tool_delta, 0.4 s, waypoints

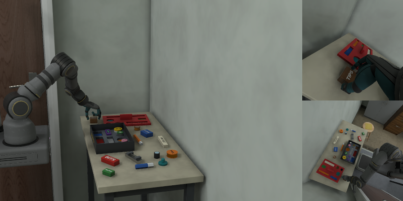R -308 677 1998, -3 98 21, 99 0 15, 31, tips 13 9 104, 12 69 105, 5 37 62. Base. Camera 703, 0 28 96, 100 -1 0

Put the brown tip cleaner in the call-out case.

R500500502499500501497t500503500i500497500m500500500 B500500500
